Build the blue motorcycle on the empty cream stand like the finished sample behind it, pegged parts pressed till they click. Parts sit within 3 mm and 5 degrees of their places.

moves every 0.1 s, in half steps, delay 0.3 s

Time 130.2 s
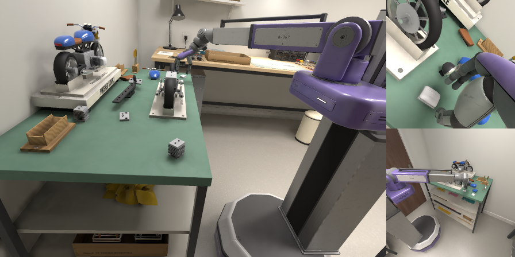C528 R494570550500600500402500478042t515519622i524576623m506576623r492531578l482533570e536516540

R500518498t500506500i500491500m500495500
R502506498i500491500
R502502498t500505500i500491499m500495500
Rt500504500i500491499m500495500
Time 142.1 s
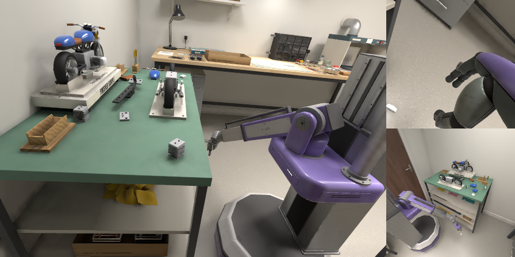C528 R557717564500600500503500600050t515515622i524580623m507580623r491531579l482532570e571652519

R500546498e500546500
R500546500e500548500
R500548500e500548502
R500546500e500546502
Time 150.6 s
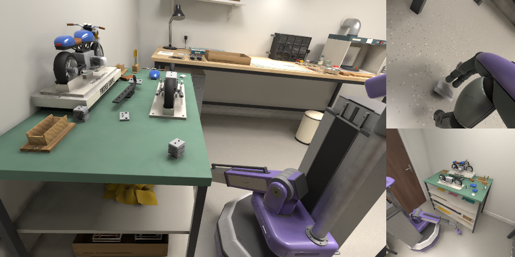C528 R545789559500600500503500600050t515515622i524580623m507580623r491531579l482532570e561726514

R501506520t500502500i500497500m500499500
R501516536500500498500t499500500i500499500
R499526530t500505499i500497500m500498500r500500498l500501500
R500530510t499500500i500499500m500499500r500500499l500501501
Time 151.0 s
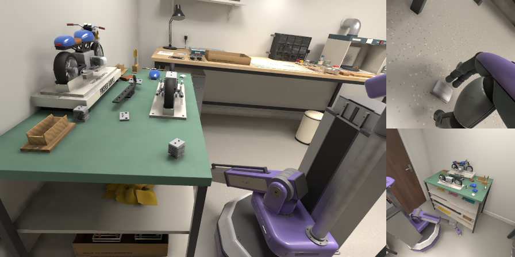C528 R545789559500600500503500600050t515515622i524580623m507580623r491531579l482532570e561726514

R500522500t500503500i500495500m500496500
R500510500i500495500m500496500
Rt500503500i500495500m500496500
Ri500496500m500496500
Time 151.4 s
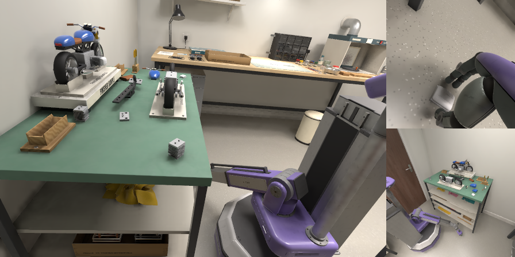C528 R545794564501600500503500600046t515518621i524578623m507579623r491532578l482532570e560730519

Rt500504500i500496500m500496500
Rt500504500i500496500m500496500
Rt500505500i500496500m500496500
Rt500505500i500496500m500496500
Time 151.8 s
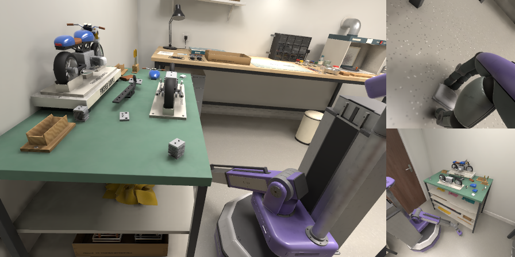C528 R545795564501600500503500600040t515518622i524573623m507574622r491532578l482533570e560731519

Rt500505500i500496500m500496500
Rt500506500i500496500m500496500
Rt500506500i500496500m500496501
Rt500507500i500495500m500496501
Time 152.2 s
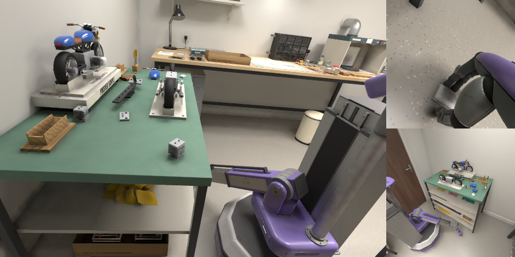C528 R545795564501600500503500600033t515521622i524568623m507569622r491532578l482533570e560731519

Rt500502499i500499500m500495500
Rt501508498i500498500m500498499l501500500
Rt501515496i499495499m499496497r500499496l501499497
R500496500t502520494i499493498m499494496
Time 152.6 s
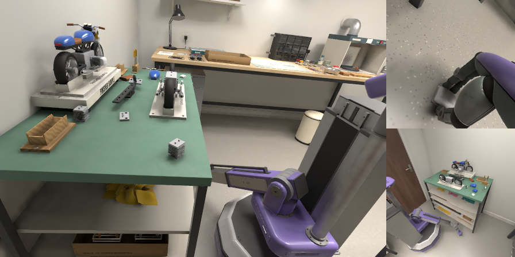C528 R545795564501600500503500600027t515522623i524564623m507565623r491532578l482533570e560731519

R500484500t502518495i499492498r500499496l502499496
R508470500i499490498m500491497r500499496l502500496
R520462501r500499496l502500496
R532460501r500499496l501499496
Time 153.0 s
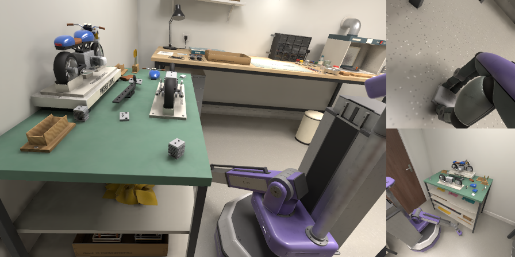C528 R545795564501600500503500600025t515525622i524564623m506565623r491531576l482532568e560731519

R538458502t501517495r500499496l501499496
R540456502
R538462502i498492498m499492497r500499496l500500497
R526474501
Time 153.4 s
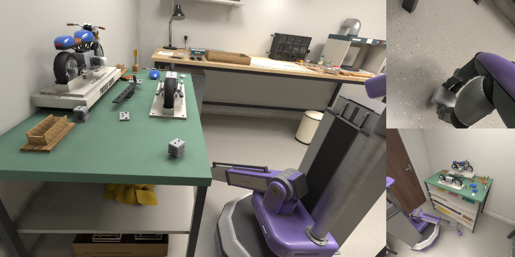C528 R548788564501600500503500600025t515524622i524563623m507565623r492530572l484531563e563725519

R512486500t502518495r500499496l500500498
Rr500500496l500500498
hold
hold
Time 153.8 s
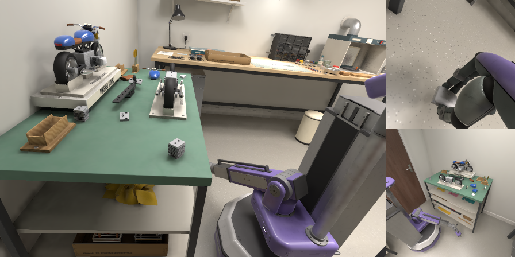C528 R556781564501600500503500600025t514524622i524563623m506565623r492529569l483531559e570718518

Rr500500497
hold
R500496500
R500490500
R500482500e502484500
R500476500e500476502
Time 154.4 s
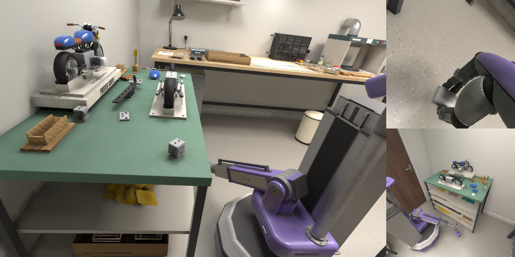C528 R556780564501600500503500600025t514524622i523563623m506565623r492528565l483531556e570718518

R500470500e500470502
R500464500e500464502
R500456500e500458500
R500454500e500456500
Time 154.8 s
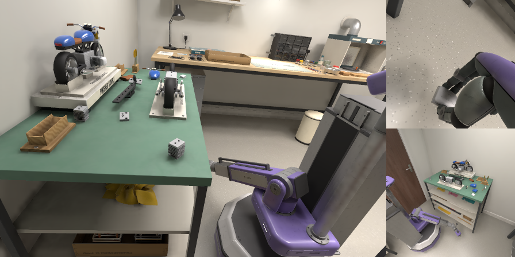C528 R556777564501600500503500600025t514524622i523563623m506565623r492528565l483531556e570715518

R500456500e500458500
R500458500e500458500
R500456500e500458500
R500460500e500460500
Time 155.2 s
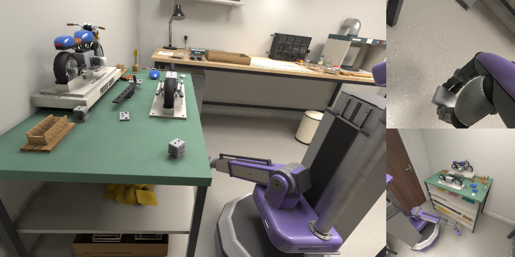C528 R556768564501600500503500600025t514524622i523563623m506565623r492528565l483531556e570706518

R500458500e500460500
R500460500e500460500
R500458500e500458500
R500456500e502456502
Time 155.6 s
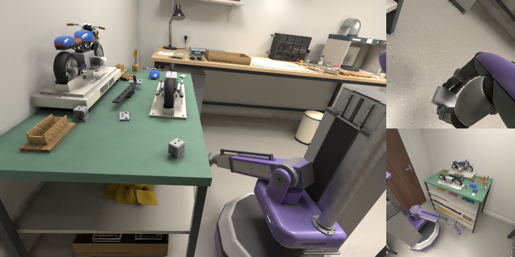C528 R556759564501600500503500600025t514524622i523563623m506565623r492528565l483531556e570698518

R500452500e500452500
R500450500e500452500
R500454500e500456500
R500462500e500462500
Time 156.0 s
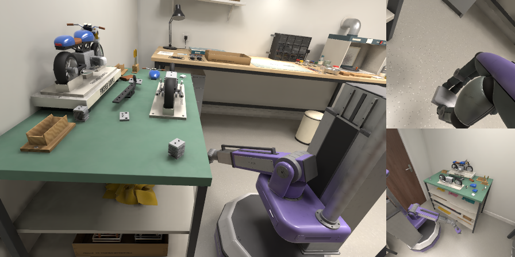C528 R556750564501600500503500600025t514524622i523563623m506565623r492528564l483531556e570689518

R500458498e500458500
R500454498e500454500
R500456500e500458500
R500462500e502462502
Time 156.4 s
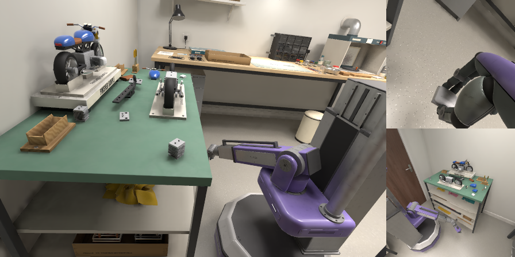C528 R556741564501600500503500600025t514524622i523563623m506565623r492528564l483531556e570680518

R500458500e500460500
R500460500e500460500
R500460500e500460500
R500456500e500456500
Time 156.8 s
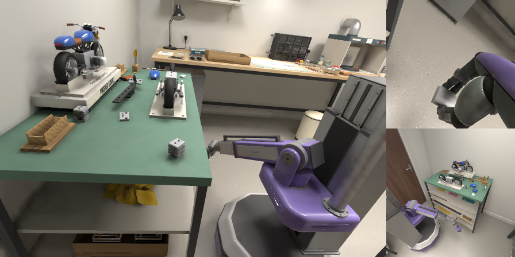C528 R556732564501600500503500600025t514524622i523563623m506565623r492528564l483531556e570671518

R500452500e500452500
R500450500e500452500
R500452500e500454500
R500460500e500460500
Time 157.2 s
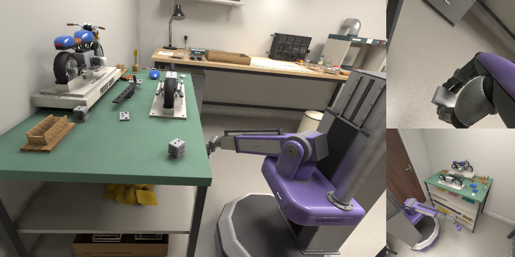C528 R556724564501600500503500600025t514524622i523563623m506565623r492528564l483531556e570662518

R500456500e500458500
R500456498e500456500
R502458498e502458500
R500458500e500458500
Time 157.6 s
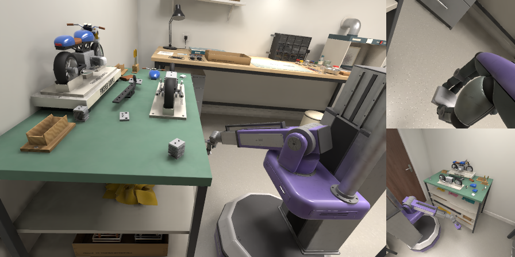C528 R556715564501600500503500600025t514524622i523563623m506565623r492528564l483531556e570653518

R500456500e500456502
R500458500e500458500
R500454500e500454500
R500452500e500452500
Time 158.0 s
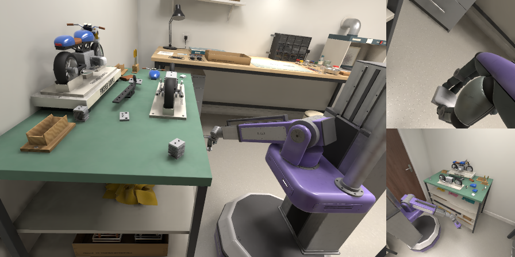C528 R556706564501600500503500600025t514524622i523563623m506565623r492528564l483531556e570644518

R500452500e500452500
R500452500e500454500
R500454500e500454500
R500454498e500456498
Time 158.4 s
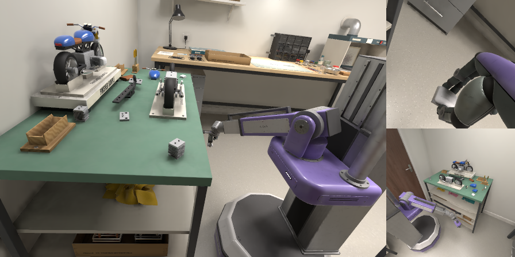C528 R556696564501600500503500600025t514524622i523563623m506565623r492528564l483531556e570635518

R500458498e500458500
R500462500e498462500
R500470500e500468502
R500476500
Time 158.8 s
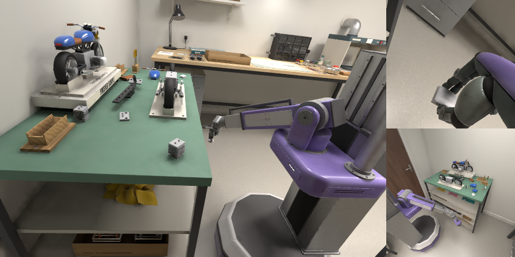C528 R556687564501600500503500600025t514524622i523563623m506565623r492528564l483531556e570626518

R500484500e502484502
R500490500
hold
hold
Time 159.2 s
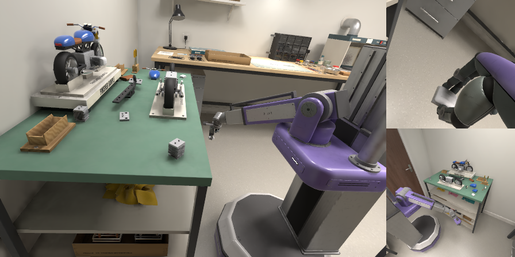C528 R556682564501600500503500600025t514524622i523563623m506565623r492528564l483531556e570619518

hold
Rt502517496i499491498
hold
R500496500
R500492500
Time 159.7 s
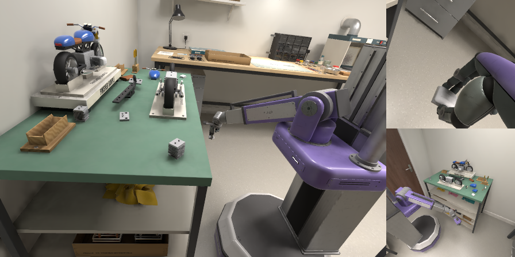C528 R556681564501600500503500600025t514524622i523563623m506565623r492528564l483531556e570618518

R500484498e500484500
R500474498e500474500
R500464500e500464500
R500456500e500456502
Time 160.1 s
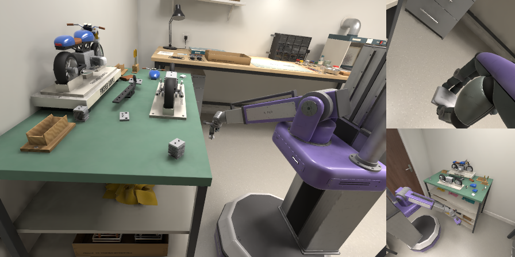C528 R556680564501600500503500600025t514524623i524563623m506564623r492528564l483531556e570618518

R500446500e500448500
R500438500e502442500
R500444500e500446500
R500450498e502450500
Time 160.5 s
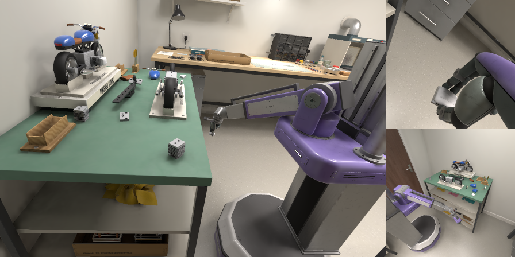C528 R556672564501600500503500600025t514524623i524563623m506564623r492528564l483531556e570611518

R500454498e500454500
R500454500e500454500
R500454500e500454500
R500450500e500450500
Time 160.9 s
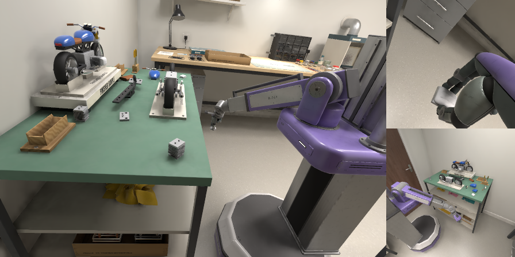C528 R556661564501600500503500600025t514524623i524563623m506564623r492528564l483531556e570599518

R500448498e502450498
R500450498e500452498
R500456500e500458500
R500460500e500460502
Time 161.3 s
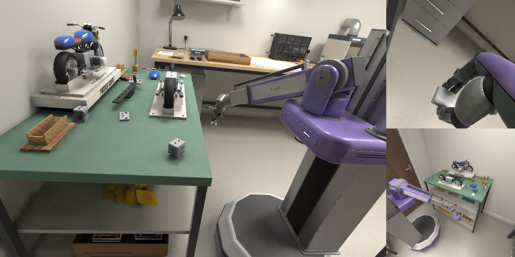C528 R556651564501600500503500600025t514524623i524563623m506564623r492528564l483531556e570590518

R500458500e500460500
R500460498e500460500
R500458500e500460500
R500458500e500460500
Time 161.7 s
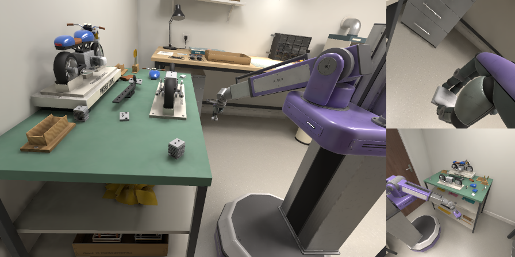C528 R556642564501600500503500600025t514524623i524563623m506564623r492528564l483531556e570580518

R502462500e500462500
R500458498e500458500
R500456498e500456500
R500458500e500460500
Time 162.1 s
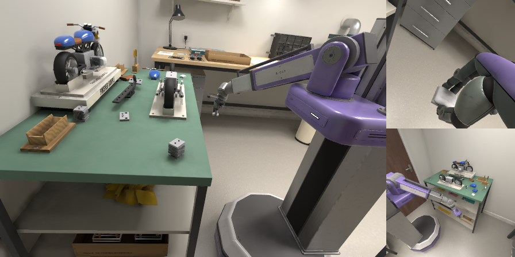C528 R556633564501600500503500600025t514524623i524563623m506564623r492528564l483531556e570572518

R500468500e500468502
R500478500e500476502
R500488498
hold
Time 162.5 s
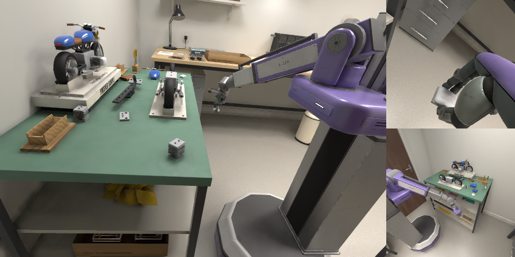C528 R556625564501600500503500600025t514524623i524563623m506564623r492528564l483531556e570564518

hold
hold
hold
R492470504498498500500
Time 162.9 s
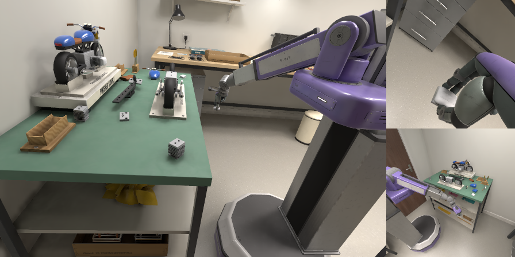C528 R556624564501600500503500600025t514524623i524563623m506564623r492528564l483531556e570561518

R484440509498496498500
R474410507498494496500
R466392501496492496500
R459382486496490496500
R455382470496490494500
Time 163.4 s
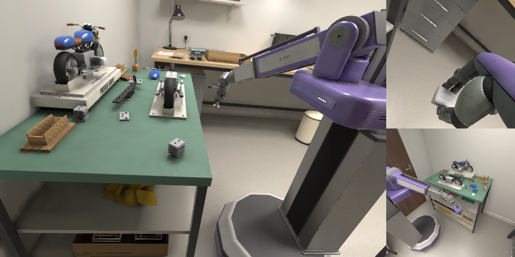C528 R554618565501600499502501600025t514524623i524563623m506564623r492528564l483531556e569556519

R452388454494492494500
R450396442494492496500
R447402430496492496500
R449410420496494496500
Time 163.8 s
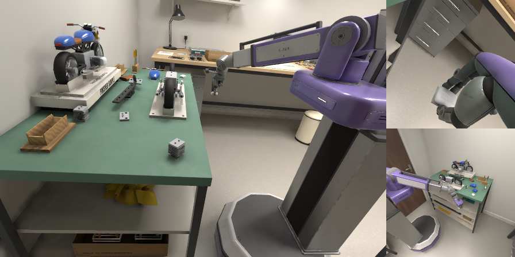C528 R547595563505600497496504600025t514524623i524563623m506564623r492528564l483531556e563536517

R448418412496496498500
R448424404494496498500
R450432400496496498500
R452438396496496498500
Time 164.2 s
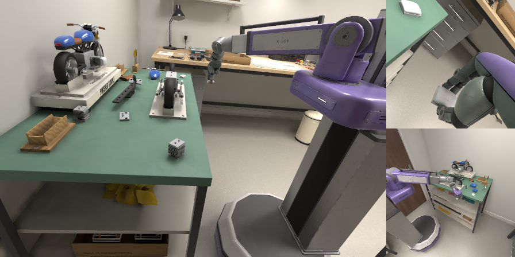C528 R536574549508599494491507599025t514524623i524563623m506564623r492528564l483531556e555518506

R454444394496496498500
R451448390496496498500
R453454386
R455458384496498500500
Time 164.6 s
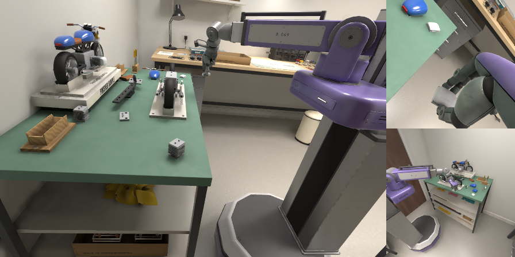C528 R526560528510599492488509599025t514524623i524563623m506564623r492528564l483530556e548505490

R457460384496496500500
R457464382
R457470380498496500500
R459472378498496502500
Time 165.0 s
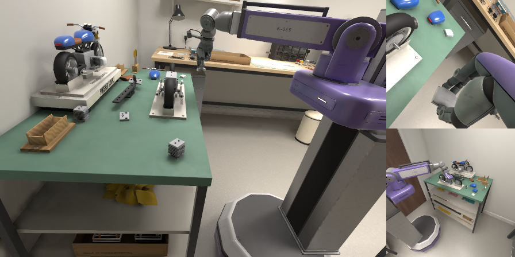C528 R517550505511599491486511598025t514524623i524563623m506564623r492528564l483530556e542497471

R461476377498494502500
R463480377498494502500
R463484375498492502500
R465486375498490502500
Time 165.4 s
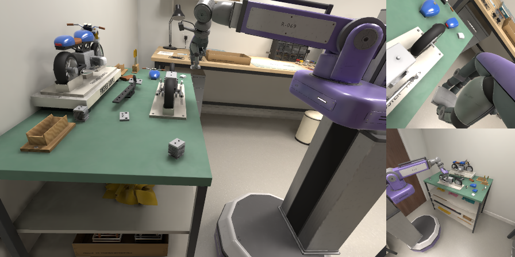C528 R509543480511599491483511598025t514524623i524563623m506564623r492528564l483530556e536492452

R467490373498486502500
R469494373498486504500
R471498371498484504500
R473502373498482504500
